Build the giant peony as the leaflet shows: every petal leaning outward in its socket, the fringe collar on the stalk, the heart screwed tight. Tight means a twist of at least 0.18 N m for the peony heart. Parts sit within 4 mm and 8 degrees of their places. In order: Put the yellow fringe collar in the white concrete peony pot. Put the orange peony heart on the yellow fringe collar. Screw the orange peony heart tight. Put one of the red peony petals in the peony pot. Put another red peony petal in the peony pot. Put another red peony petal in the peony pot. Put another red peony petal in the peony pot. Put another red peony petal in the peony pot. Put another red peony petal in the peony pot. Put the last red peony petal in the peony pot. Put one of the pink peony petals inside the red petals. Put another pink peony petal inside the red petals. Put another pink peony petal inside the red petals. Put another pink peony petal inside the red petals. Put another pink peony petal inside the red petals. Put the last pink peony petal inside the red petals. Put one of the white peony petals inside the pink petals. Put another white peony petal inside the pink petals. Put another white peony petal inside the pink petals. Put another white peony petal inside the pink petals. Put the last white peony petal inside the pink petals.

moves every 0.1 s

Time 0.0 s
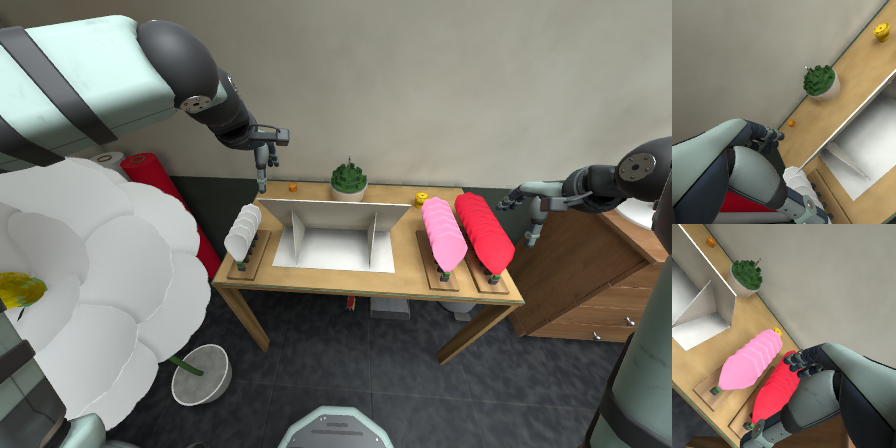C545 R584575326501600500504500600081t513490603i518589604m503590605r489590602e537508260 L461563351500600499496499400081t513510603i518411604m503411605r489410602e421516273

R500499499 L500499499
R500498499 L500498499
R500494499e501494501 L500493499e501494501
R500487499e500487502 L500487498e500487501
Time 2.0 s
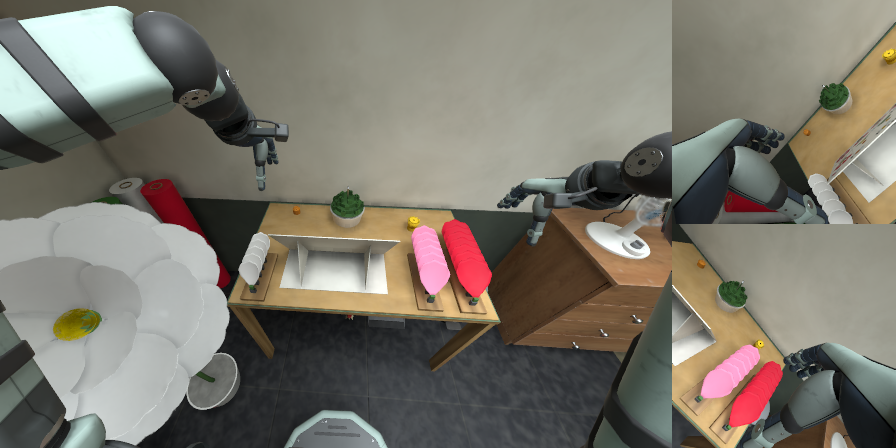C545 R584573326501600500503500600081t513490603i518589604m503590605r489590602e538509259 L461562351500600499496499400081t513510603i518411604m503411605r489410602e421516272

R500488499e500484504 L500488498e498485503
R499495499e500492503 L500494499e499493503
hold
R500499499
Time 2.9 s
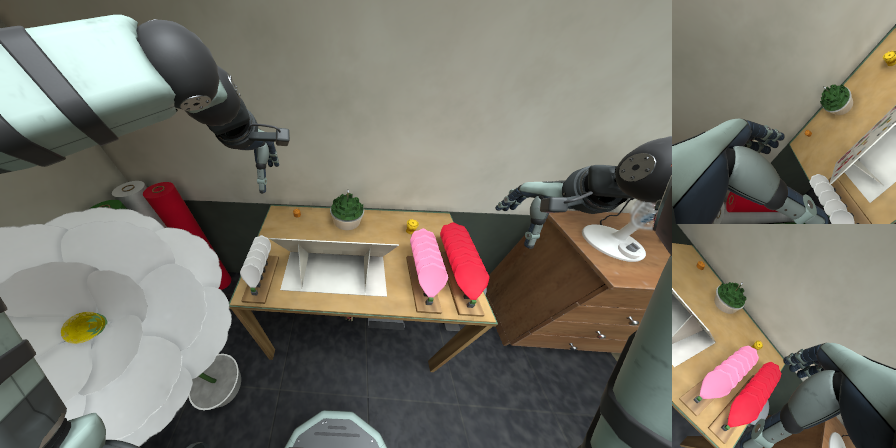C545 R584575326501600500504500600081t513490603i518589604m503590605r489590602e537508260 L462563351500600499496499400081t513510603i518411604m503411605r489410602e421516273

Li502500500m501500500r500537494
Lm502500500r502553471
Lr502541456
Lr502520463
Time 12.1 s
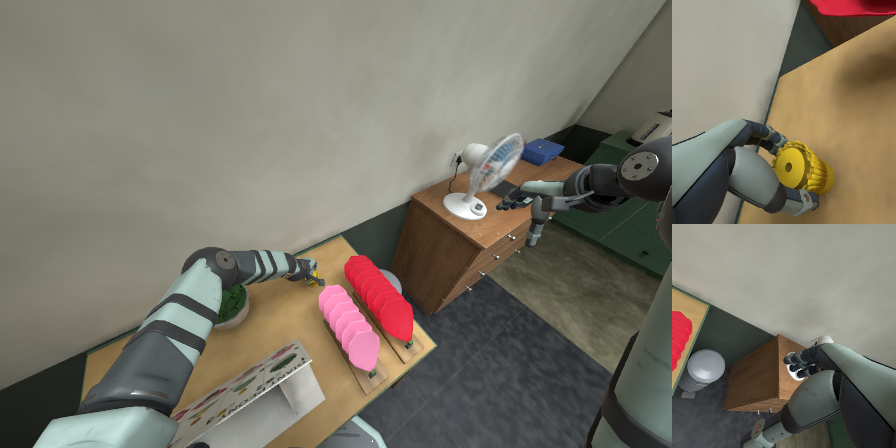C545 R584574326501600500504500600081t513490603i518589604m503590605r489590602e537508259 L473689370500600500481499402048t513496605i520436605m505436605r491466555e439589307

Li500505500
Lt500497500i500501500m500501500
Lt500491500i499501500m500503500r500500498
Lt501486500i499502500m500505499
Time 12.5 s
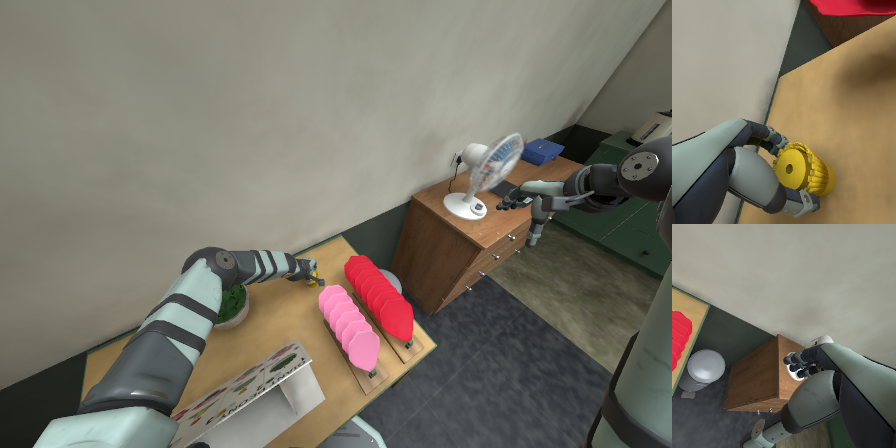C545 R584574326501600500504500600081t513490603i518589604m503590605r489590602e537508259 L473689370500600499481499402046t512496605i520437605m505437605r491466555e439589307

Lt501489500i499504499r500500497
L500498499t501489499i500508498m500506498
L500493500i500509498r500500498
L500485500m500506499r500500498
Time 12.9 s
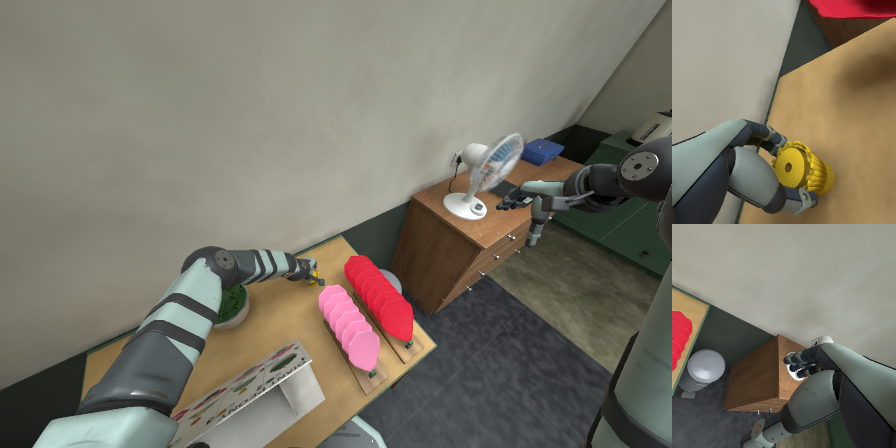C545 R584574326501600500504500600081t513490603i518589604m503590605r489590602e537508259 L473688370500600499481499402043t513494605i520438605m505439604r491466552e438588308

L500476499t501488499i499507499m500505499r500500498
L500470499
L500472499m500504499r500499498
L500479499
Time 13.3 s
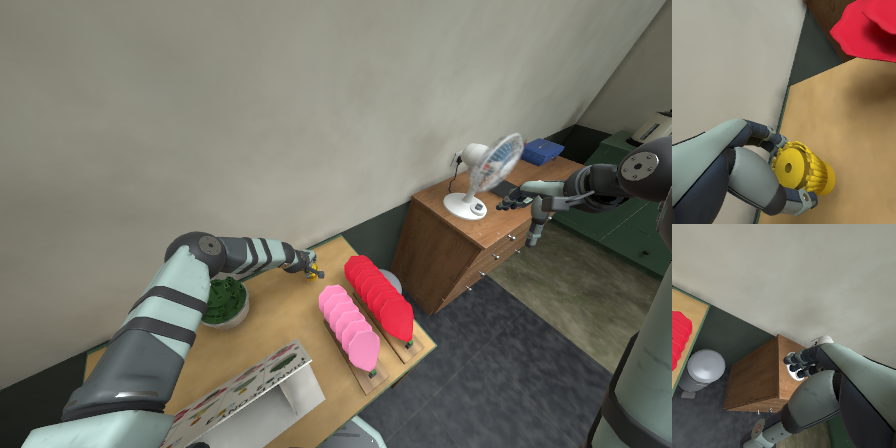C545 R584574326501600500504500600081t513490603i518589604m503590605r489590602e537508259 L473677370500600500481500402043t513494604i520438605m505439605r491466550e436578308

L500489499
L500496499t501488500r500499498
hold
hold
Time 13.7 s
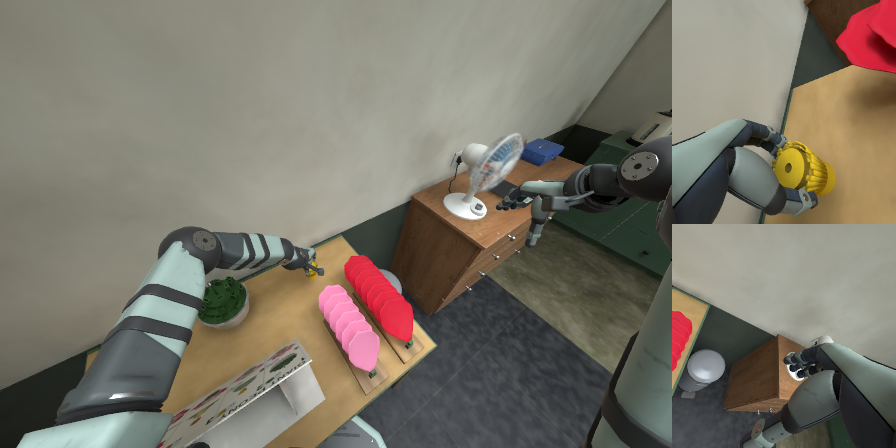C545 R584574326501600500504500600081t513490603i518589604m503590605r489590602e537508259 L473674370500600499481499402043t513494604i520438605m505439605r491465548e435576308

L495490497500499500500e492496499
L488480494500497500500
L478469491501493499500
L470461488501489499500
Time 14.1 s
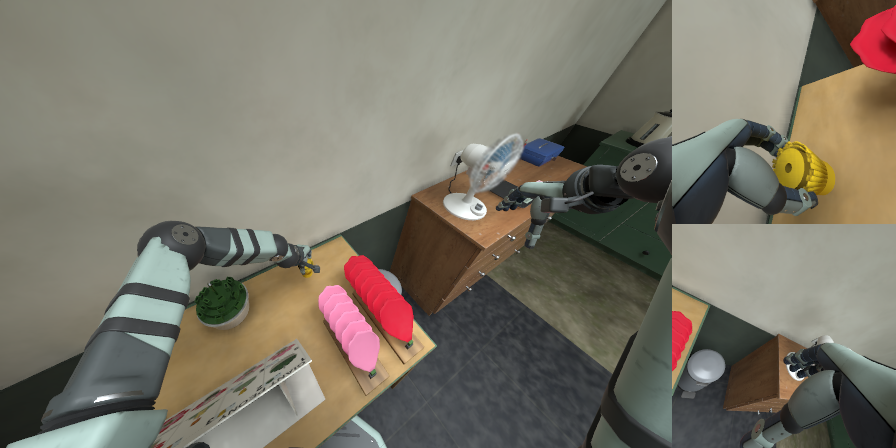C545 R584575326501600500504500600081t513490603i518589604m503590605r489590602e537508259 L467667368500600500486500401043t513494605i520438605m505439605r491465547e428570307

L461457484500486500500
L454457481500484500500
L448462480500482500500
L445467478500481501500
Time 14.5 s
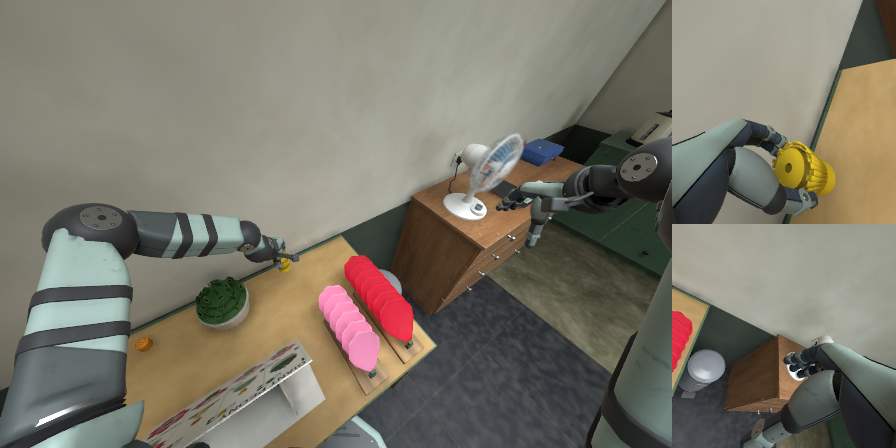C545 R584575326501600500504500600081t513490603i518589604m503590605r489590602e538508259 L448649361501600501511501401043t513494605i520438605m505439605r491465547e413555299

L442473477500481501500e465484473
L440478477500481500500e463490470
L439483476500483500500e464494468
L439485475500484501500e466497466
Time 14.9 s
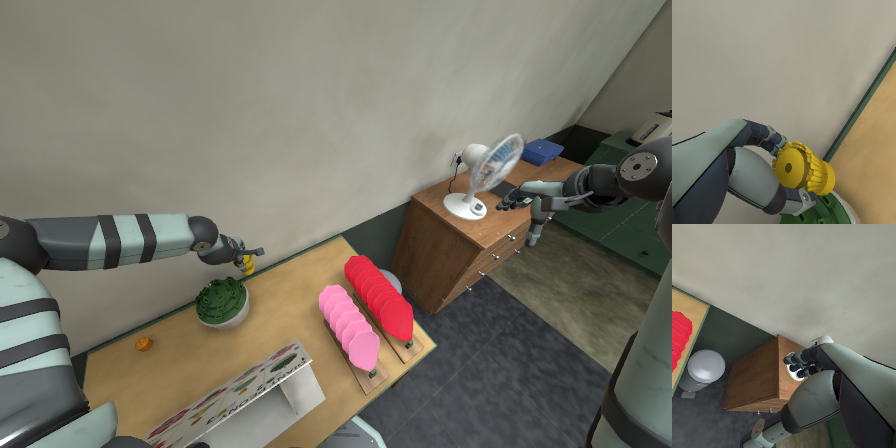C545 R584575326501600500503500600081t513490603i518589604m503590605r489590602e538508260 L422639351501600501538501408043t513494605i520438605m505439605r491465547e396549285

L444487477500486501500
L453488480500489501500
L465490485500492501500
L477493490500495501500
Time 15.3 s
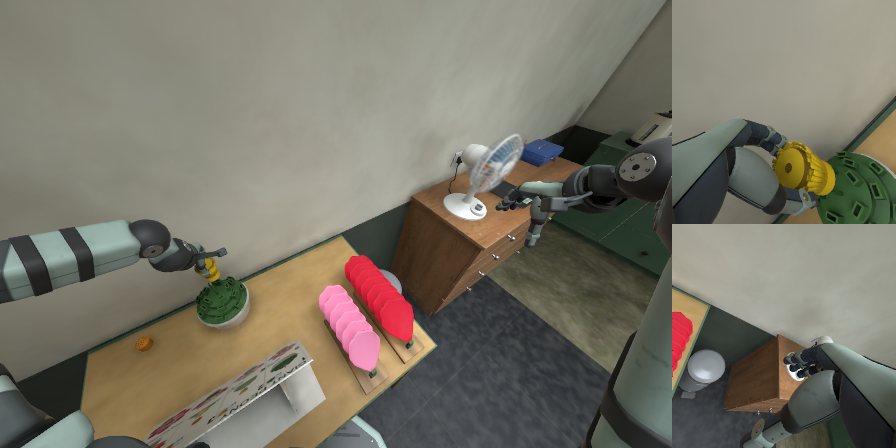C545 R584574326501600500503500600081t513490603i518589604m503590605r489590602e538508260 L401634342501600502554501416043t513494605i520438605m505439605r491465547e385550272

L489497495
hold
hold
hold
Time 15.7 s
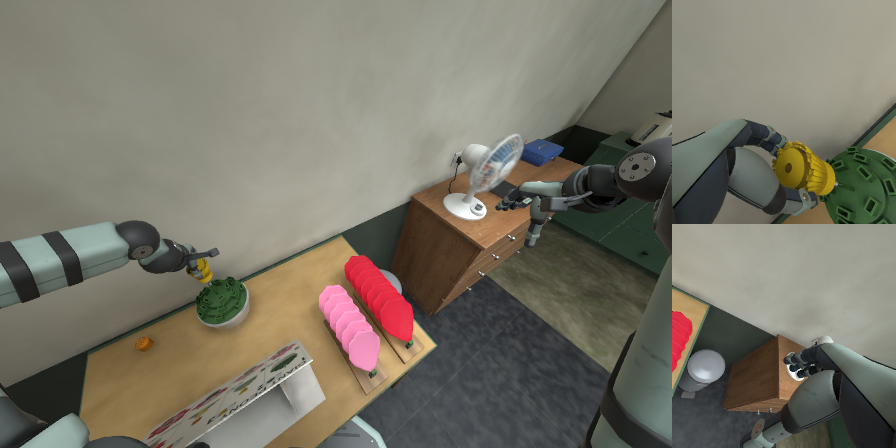C545 R584575326501600500504500600081t513490603i518589604m503590605r489590602e538508260 L398634341500600501555501417043t513494605i520438605m505439605r491465547e384551269

hold
hold
L501498498
hold
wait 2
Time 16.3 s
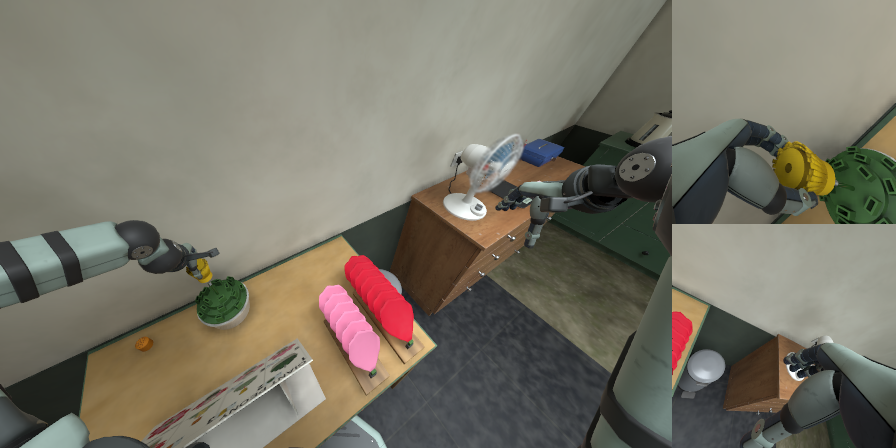C545 R584575326501600500504500600081t513490603i518589604m503590605r489590602e538508260 L398634341500600501555501417043t513494605i520438605m505439605r491465547e384551269

L501500499
L501502499499500500500
L501504498
L501504498499499500500
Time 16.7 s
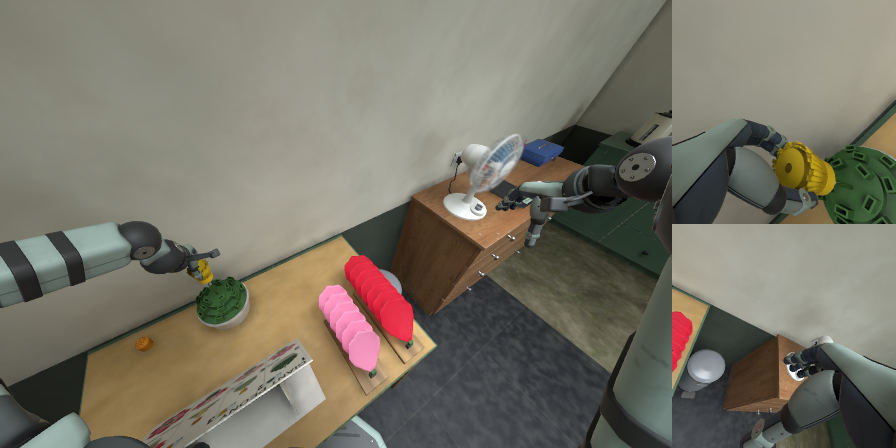C545 R584575326501600500504500600081t513490603i518589604m503590605r489590602e538508260 L398635341500600500555500417043t513494605i520438605m505439605r491465547e384551270

L501504498t502488500r500499499
L501504499
L501504499500500500500
L501504499
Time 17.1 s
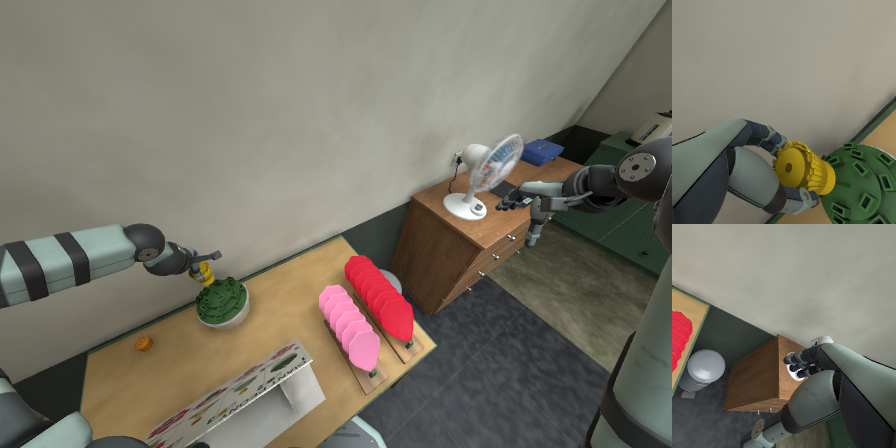C545 R584575326501600500504500600081t513490603i518589604m503590605r489590602e538508260 L398637341500600500556500417043t513494605i520438605m505439605r491464547e384552271

L501504499
L501504499
L501504499
L501504498
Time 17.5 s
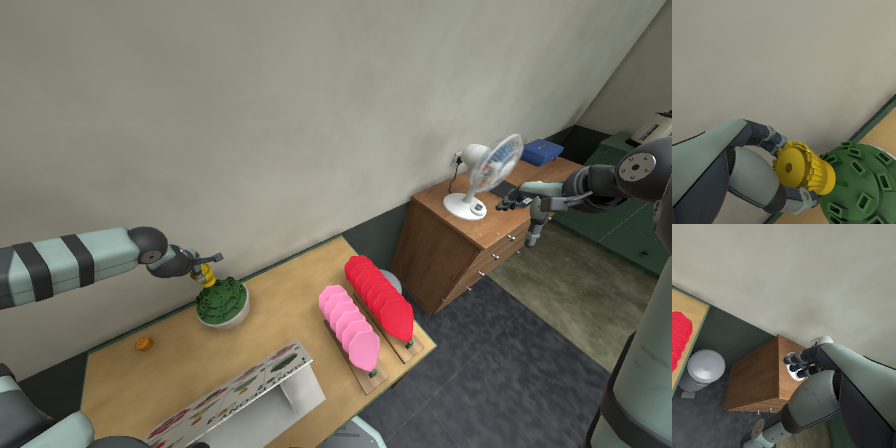C545 R584575326501600500504500600081t513490603i518589604m503590605r489590602e538508260 L398640341500600500556500417043t513494605i520438605m505439605r491464547e385552272

L501504498
L501504499
L501504499
L501504499
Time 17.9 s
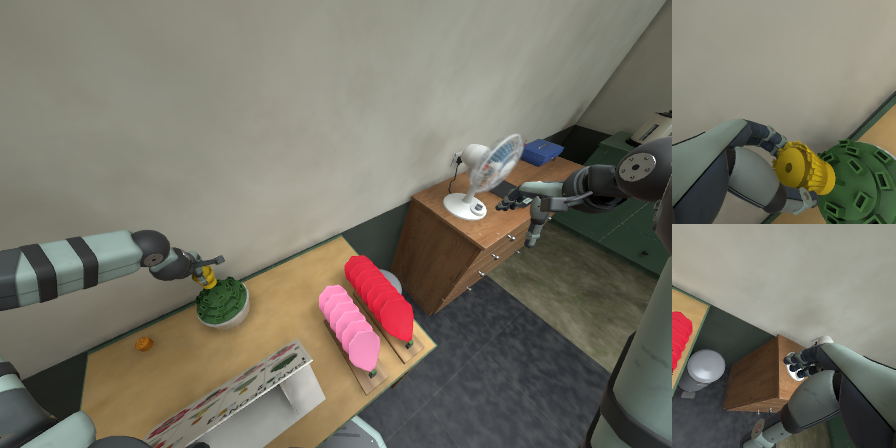C545 R584575326501600500504500600081t513490603i518589604m503590605r489590602e538508260 L398642341500600500556500417043t513494605i520438605m505439605r491464547e385553273

L501503499
hold
hold
hold
L501506498
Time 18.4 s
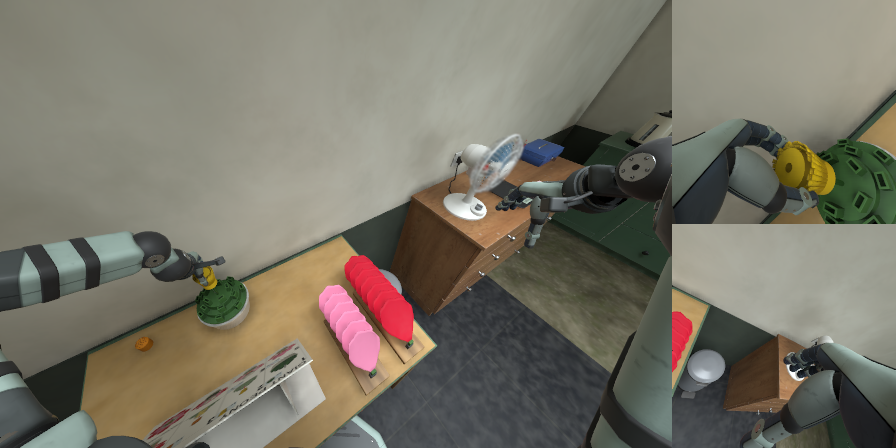C545 R584575326501600500504500600081t513490603i518589604m503590605r489590602e538508260 L398643341500600500556500417043t513494605i520438605m505439605r491464547e385554273

L501515498
L501522499t500488499
L501525499
L501522498e502513508
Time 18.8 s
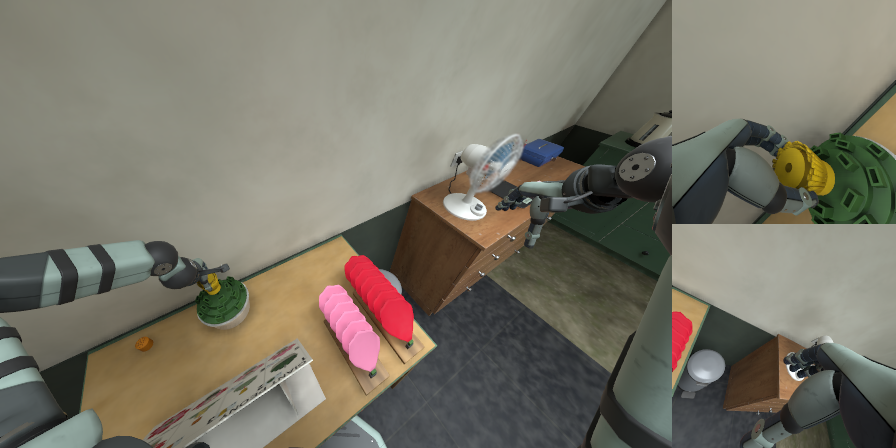C545 R584575326501600500504500600081t513490603i518589604m503590605r489590602e538508260 L398652341500600500556500417043t513494605i520438605m505439605r491464547e386557277

L501516498
L501512498500500499500
L502509498
L502505498
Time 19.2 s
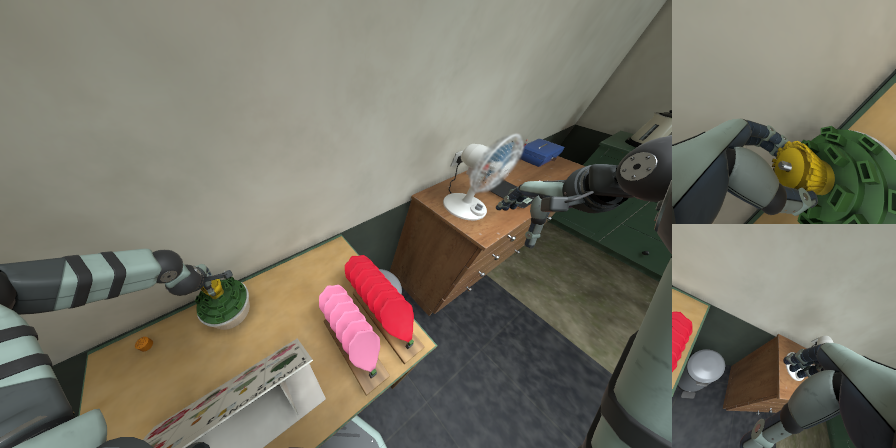C545 R584574326501600500504500600081t513490603i518589604m503590605r489590602e538508260 L398658341501600500556499417043t513494604i520437605m505439605r491464547e387561278

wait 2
Lt501492500i500506499m500504499
L501498498t500497500i500502500m500501500
Lt500501500i500499500m500499500
hold
Lt500501500i500499500
L501498499t500501500m500499500
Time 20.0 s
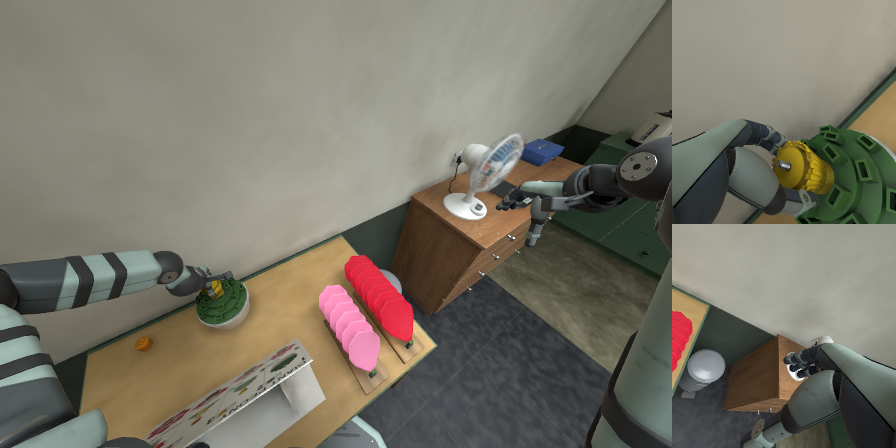C545 R584574326501600500504500600081t513490603i518589604m503590605r489590602e538508260 L398658340501600499556499417047t512495604i520435605m505437605r491464547e386561278

L501497499t500503500i500497500m500497500
L501494499t500506500i500491500m500491500r500501502
L501486499t500508500i500487500m500486500r500502505
L499479499t500507500m500487500r500502506
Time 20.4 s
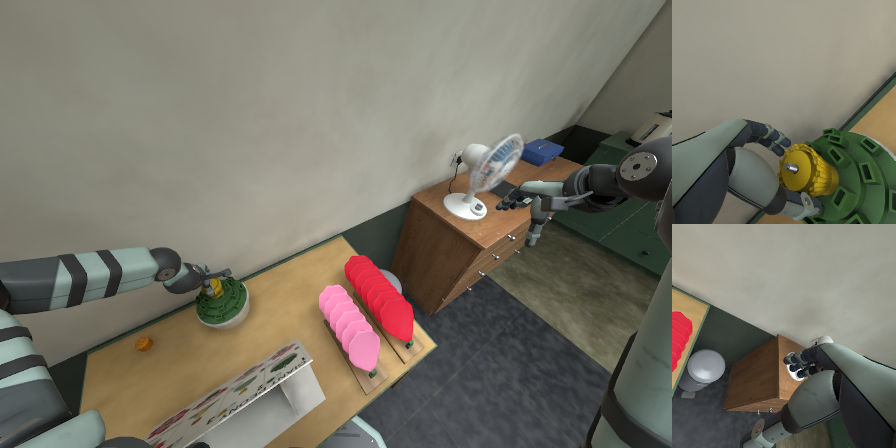C545 R584574326501600500504500600081t513490603i518589604m503590605r489590602e538508260 L398654340501600500556499417064t512502605i520425606m506426605r491465550e386559277

L495480496500498501500t500503500m500492500r500502506
L488487491500496501500t500499500r500501504
L477500486500492500500r500500503
L467513481500488500500t500497500
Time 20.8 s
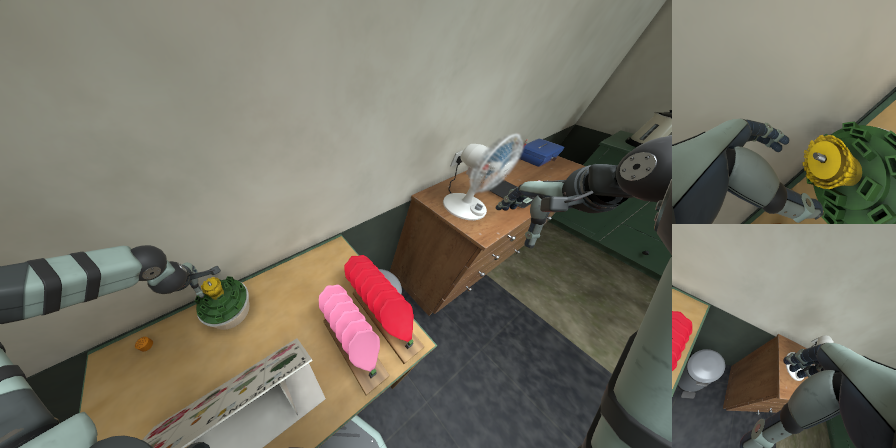C545 R584574326501600500504500600081t513490603i518589604m503590605r489590602e538508260 L390652336501600500563499423068t512502605i520422605m506421605r491466555e382558272

L458522476500484501500
L452527472500481501500e489519487
L450529470500478501500e491520488
L450529470500477500500
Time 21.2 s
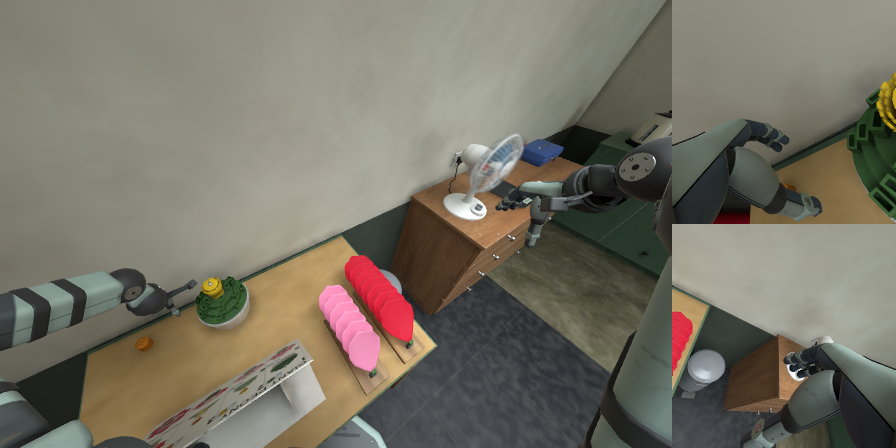C545 R584574326501600500504500600081t513490603i518589604m503590605r489590602e538508260 L370665324500600499584499445067t512500605i520422605m506421605r491466555e378566266

L449528470501477501500
L451527471501479501500
L456525473500482500500
L462521477500486500500
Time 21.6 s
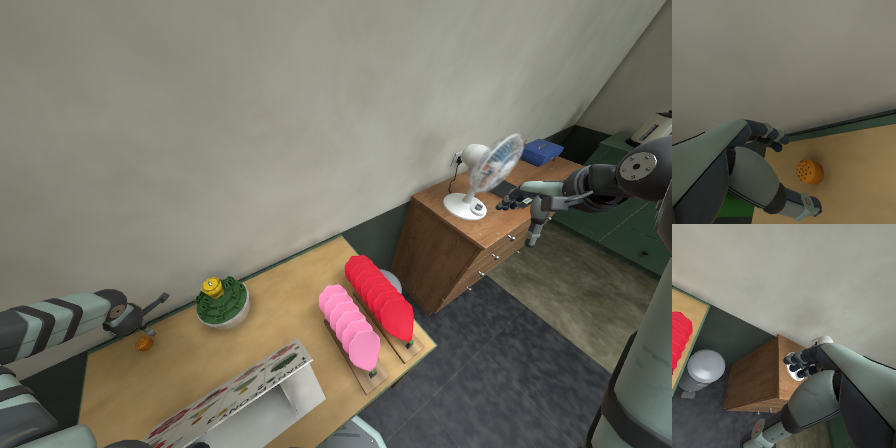C545 R584574327501600500504500600081t513490603i518589604m503590605r489590602e538508260 L350675314500600500595499470067t512500605i520422605m506421605r491466555e377572265

L473515483500490501500
L483509489500494501500
L492504495
hold
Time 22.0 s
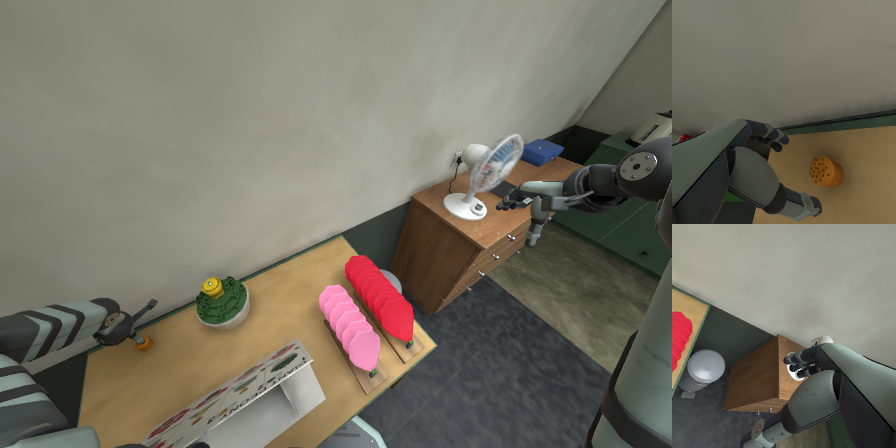C545 R584574326501600500504500600081t513490603i518589604m503590605r489590602e538508260 L341681309500600500598500480067t512500605i520422605m506421605r491466555e378576266

hold
hold
hold
L500509500500499500500t500497500i500503500m500503500
L499521502501499500500t500495500i500504500m500505500
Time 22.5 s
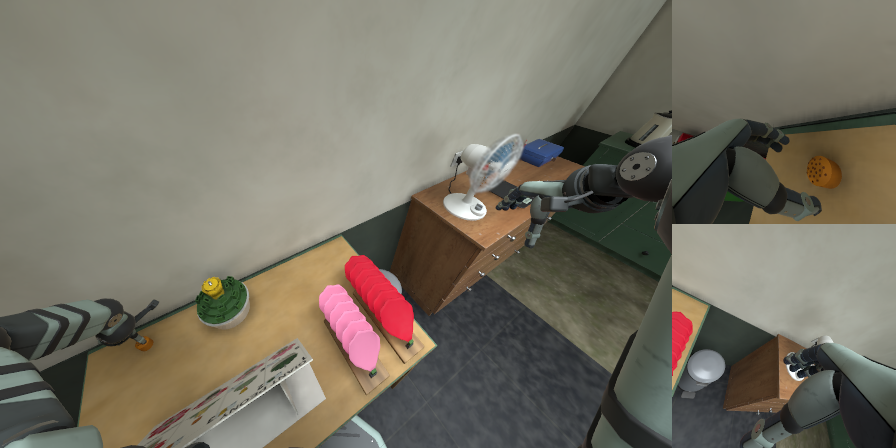C545 R584574327501600500504500600081t513490603i518589604m503590605r489590602e538508260 L341684309500600500598500481064t512499605i520423605m506422605r491466555e379577268

L499528501i500504500
L501531500t500496500i500504500m500505500
L502526499t500496500i500505500m500505500
L502518498500500499500t500496500m500505500
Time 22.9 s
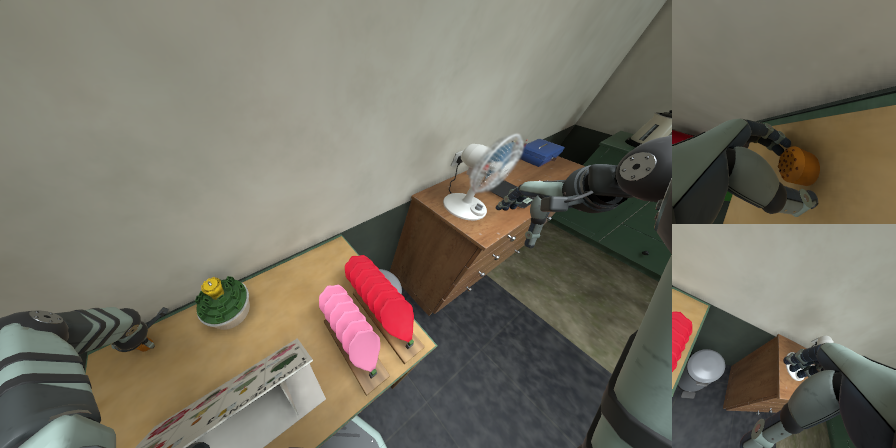C545 R584574326501600500504500600081t513490603i518589604m503590605r489590602e538508260 L341696310500600500598500481053t513494605i520428605m505428605r491466555e384587275

L501508498t500496500i500505500m500505500
Lt500496500i500505500m500505500
Lt500496500i500505500m500505500
Lt500496500i500505500m500505500
